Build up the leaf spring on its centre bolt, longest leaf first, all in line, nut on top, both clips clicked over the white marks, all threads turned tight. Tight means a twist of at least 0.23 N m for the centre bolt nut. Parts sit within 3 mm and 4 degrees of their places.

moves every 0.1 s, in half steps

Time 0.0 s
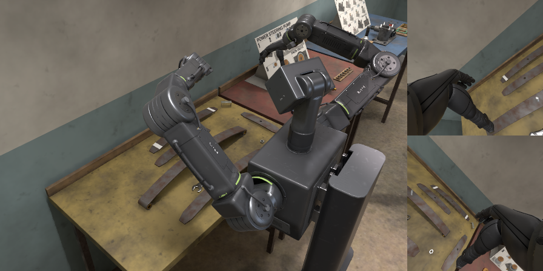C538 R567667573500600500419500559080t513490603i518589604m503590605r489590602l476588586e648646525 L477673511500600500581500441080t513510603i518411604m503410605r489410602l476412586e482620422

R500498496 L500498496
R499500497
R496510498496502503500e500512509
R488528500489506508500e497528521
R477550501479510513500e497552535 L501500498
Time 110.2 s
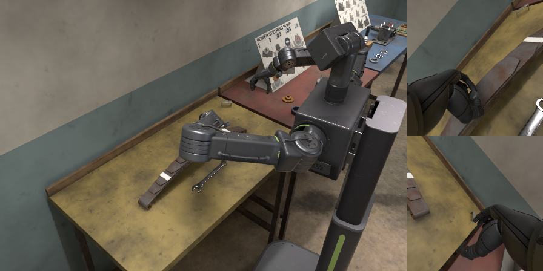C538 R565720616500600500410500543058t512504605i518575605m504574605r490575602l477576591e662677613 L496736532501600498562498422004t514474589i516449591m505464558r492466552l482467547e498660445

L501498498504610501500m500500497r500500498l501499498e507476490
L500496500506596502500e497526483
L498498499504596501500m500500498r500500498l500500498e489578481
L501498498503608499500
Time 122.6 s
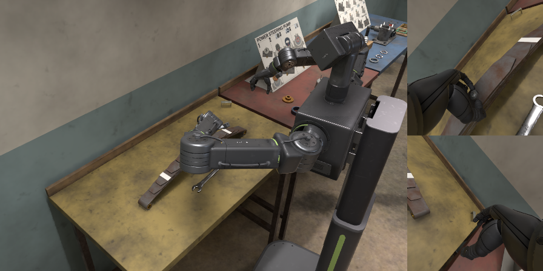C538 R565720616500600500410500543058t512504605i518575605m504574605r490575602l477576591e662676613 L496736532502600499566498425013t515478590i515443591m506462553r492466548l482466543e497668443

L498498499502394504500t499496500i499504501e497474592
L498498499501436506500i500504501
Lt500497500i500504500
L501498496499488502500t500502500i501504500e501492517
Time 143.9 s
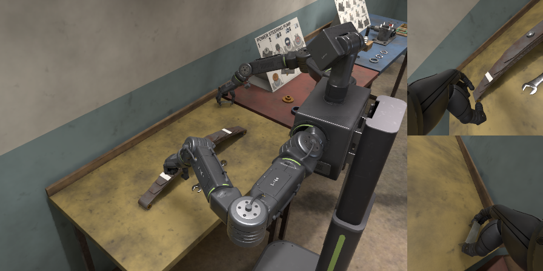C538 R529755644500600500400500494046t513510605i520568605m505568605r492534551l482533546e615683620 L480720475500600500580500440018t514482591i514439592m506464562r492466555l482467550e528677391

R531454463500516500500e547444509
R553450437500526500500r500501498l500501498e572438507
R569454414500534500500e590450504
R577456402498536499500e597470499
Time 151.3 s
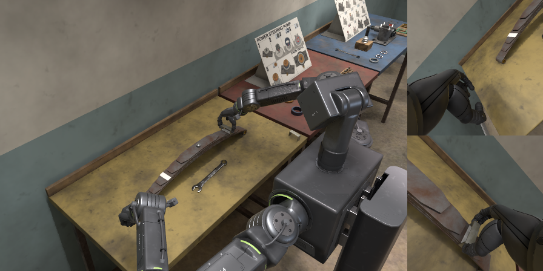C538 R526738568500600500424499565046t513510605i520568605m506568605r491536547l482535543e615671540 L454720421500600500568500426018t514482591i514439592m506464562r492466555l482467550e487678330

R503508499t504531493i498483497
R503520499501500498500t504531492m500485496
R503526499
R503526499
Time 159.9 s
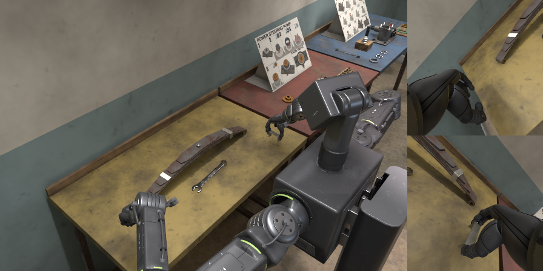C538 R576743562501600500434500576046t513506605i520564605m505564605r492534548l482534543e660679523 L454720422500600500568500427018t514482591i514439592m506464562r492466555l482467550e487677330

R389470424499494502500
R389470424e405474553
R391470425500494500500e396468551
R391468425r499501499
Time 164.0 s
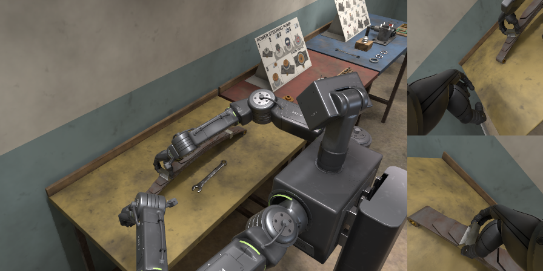C538 R465738498500600500424500565046t513506604i520564605m505564605r491536547l482535543e551673511 L454720421500600500568500426018t514482591i514439592m506464562r492466555l482467550e487678330

hold
hold
R502508501t501531495i498485497m500485495
R502520501t501531494i498484497
R504526502497498501500
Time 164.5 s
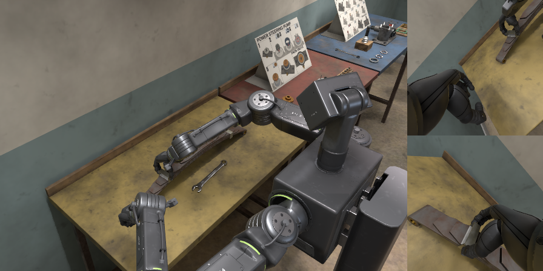C538 R465740498500600500424500565046t512506604i519564605m505564605r491536547l482535543e551674510 L454720421500600500568500427018t514482591i514439592m506464562r492466555l482467550e487678330

R504526500
R504526500e495510496
R504524500500500500500e491508490
R504520500e496510494
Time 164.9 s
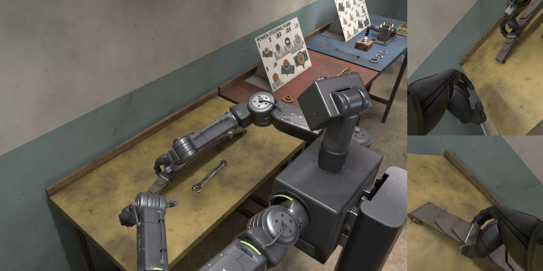C538 R465743498499600499423500564045t512506604i519564605m505564605r491536547l482535543e551676510 L454720421500600500568500426018t514482591i514439592m506464562r492466555l482467550e487678330

hold
hold
hold
hold
R504504502
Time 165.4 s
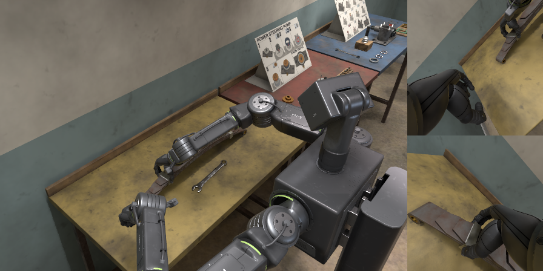C538 R465744498499600500424500564045t512506604i519564605m505564604r491536547l482535543e551676510 L454720421500600500568500426018t514482591i514439592m506464562r492466555l482467550e487677330

R504492502
R504492502
R504492500
hold
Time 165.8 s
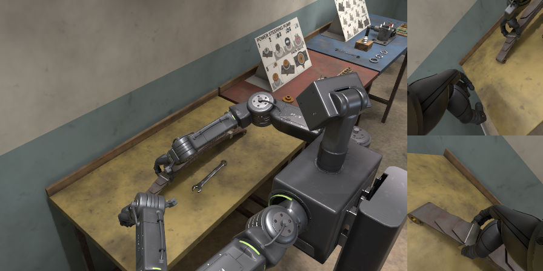C538 R465743498500600499424500564046t512506604i519564605m505564605r491536547l482535543e551676510 L454721421500600500568500427018t514482591i514439592m506464562r492466555l482467550e487677330

hold
R504496500t502524497i499489498m500489497
R504498500t501508500i500496499m500496499
Rt500499500i500501500m500501500
Rt500499500i500501500m500501500
R503500499t500498500i500501500m500501500
R503496499t500498500i500502500m500502500
R503476499t500496500i500507500m500507500r500499501l500500501
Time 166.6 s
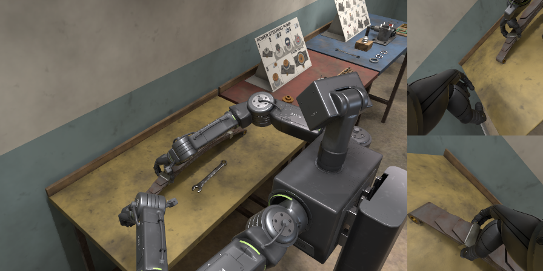C538 R465743498500600499424500564051t512502604i520567605m505567605r491536547l482535543e551676510 L454720421500600500568500426018t514482591i514439592m506464562r492466555l482467550e487677330

R504452500t500493500i500512500m500512500l501498502
R508434497t500497500r500500504l500499504
R517426490t501500500r500499503e509456508
R539428471r500499506l500500502e515444511
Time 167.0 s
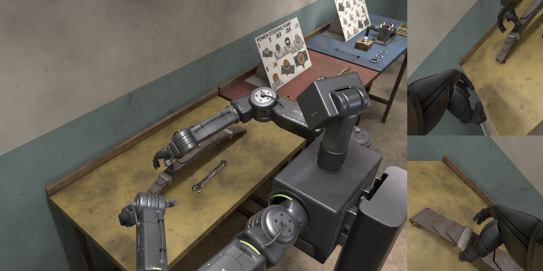C538 R466734497500600499424500564067t512498604i520578606m505578605r491535550l481533546e553671512 L454721421500600500568500426018t514482591i514439592m506464562r492466555l482467550e487677330

R561432454t500502500l501499504
R570442443t500501500r500500504
R566454448r500500502e518452508
R546470463e509462499
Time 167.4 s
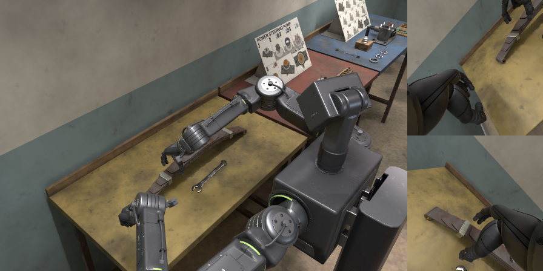C538 R474725490499600500424500564066t513500604i520578605m505579605r491534555l482532549e557661514 L454720421500600500568500426018t514482591i514439592m506464562r492466555l482467550e487678330

Re503478497
hold
hold
hold
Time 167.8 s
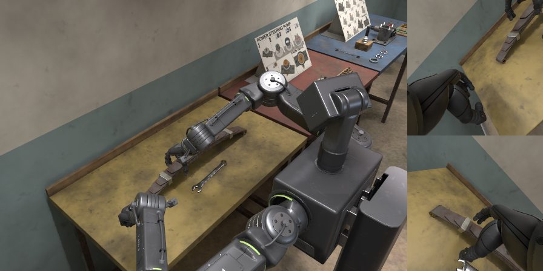C538 R478722487500600499424500565066t513500604i520578605m505579605r491534555l482532550e557658514 L454721421500600500568500427018t514482591i514439592m506464562r492466555l482467550e487678330

hold
hold
hold
hold
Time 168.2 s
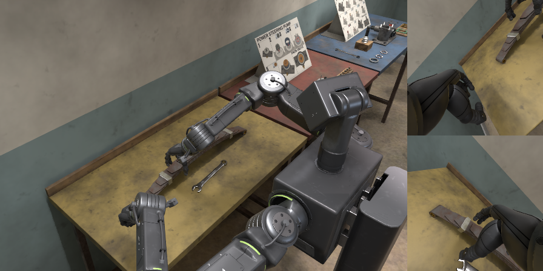C538 R478722487500600499424500564066t513500604i520578605m505579605r491534555l482532550e557658514 L454720421500600500568500426018t514482591i514439592m506464562r492466555l482467550e487678330

hold
hold
hold
hold
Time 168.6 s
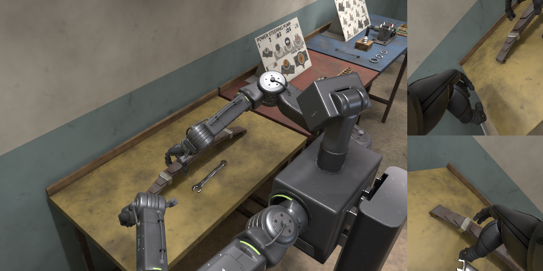C538 R478722487500600499424500564066t513500604i520578605m505579605r491534555l482532550e557658514 L454720421500600500568500426018t514482591i514439592m506464562r492466555l482467550e487678330

done
